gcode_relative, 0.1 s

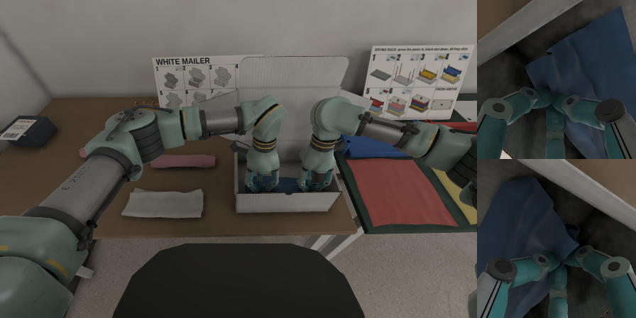R 450 -215 83, -18 0 -98, -98 -1 18, 5, tips 0 -5 145, 11 8 147, -10 8 147. L 447 -66 84, -18 0 -98, 98 2 -18, 4, tips 0 5 145, 10 -8 147, -10 -8 147. Base. Head 0 50. Camera 104 -2 623, 64 0 -77, 0 -100 0

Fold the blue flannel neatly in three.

T1 G91 G1 X0.0 Y-0.1 Z-4.5 A0.0 B0.0 C0.0 S0.0
T2 G91 G1 X-0.4 Y0.0 Z-3.5 A0.0 B0.0 C0.0 S0.0
